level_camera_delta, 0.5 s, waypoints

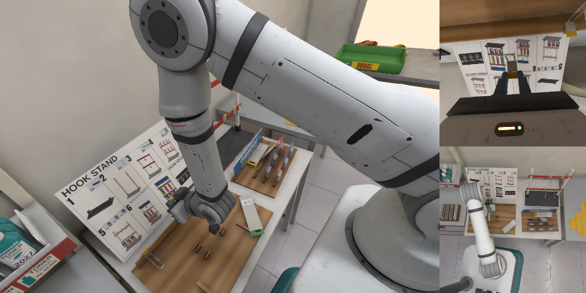R -190 540 389, -68 57 47, -57 0 -82, 21. Base. Camera 1415, -5 64 76, 100 8 0

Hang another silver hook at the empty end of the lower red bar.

R598455672500501499495 B500500500
